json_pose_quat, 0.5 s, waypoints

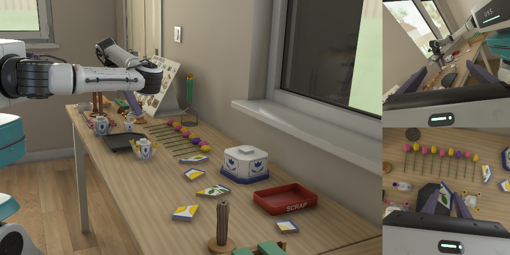R 528 -297 150, 25 -31 -92, -77 -63 0, 46. L 454 158 310, -12 -99 -7, -90 14 -40, 128. Base. Camera -766 -888 521, 92 26 -30, 28 -96 2
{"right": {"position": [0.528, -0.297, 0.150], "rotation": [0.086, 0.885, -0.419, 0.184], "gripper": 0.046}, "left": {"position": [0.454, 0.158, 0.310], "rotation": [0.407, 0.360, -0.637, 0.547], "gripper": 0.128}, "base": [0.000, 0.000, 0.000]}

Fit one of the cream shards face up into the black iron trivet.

{"right": {"position": [0.526, -0.297, 0.107], "gripper": 0.036}, "left": {"position": [0.453, 0.158, 0.310]}}
